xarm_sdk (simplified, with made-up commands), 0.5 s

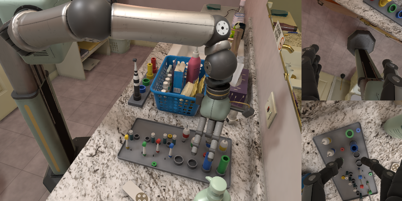R 650 -496 175, 9 -9 -99, -56 -83 3, 37, tips 0 -28 145, 23 103 129, 0 27 146, -23 103 129. L 301 205 345, 0 0 -100, 0 -100 0, 126, tips 0 76 145, 23 -74 147, 0 -74 147, -23 -74 147. Base. Camera 432 -914 670, 5 76 -64, 100 -6 0
right.set_servo_cartesian([650.5, -495.8, 174.9, 178.4, -7.3, -34.1])
right.set_gripper_position(247)
right.move_thumb(0.0, -27.8, 145.1)
right.move_index(23.0, 102.6, 129.2)
right.move_middle(0.0, 26.6, 146.3)
right.move_ring(-23.0, 102.6, 129.2)
left.set_servo_cartesian([300.9, 205.3, 345.2, -180.0, 0.1, 0.0])
left.set_gripper_position(850)
left.move_thumb(0.0, 75.7, 144.9)
left.move_index(23.0, -74.0, 146.6)
left.move_middle(0.0, -74.0, 146.6)
left.move_ring(-23.0, -74.0, 146.6)
base.move(0.0, 0.0, 0.0)

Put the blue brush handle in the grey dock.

right.set_servo_cartesian([653.5, -512.5, 112.6, 178.2, -8.0, -32.8])
right.set_gripper_position(249)
right.move_thumb(0.0, -28.5, 145.0)
right.move_index(23.0, 102.6, 129.3)
right.move_middle(0.0, 26.6, 146.2)
right.move_ring(-23.0, 102.5, 129.4)
left.set_servo_cartesian([301.0, 205.3, 345.2, -180.0, 0.1, 0.0])
base.move(-0.1, 0.0, 0.0)
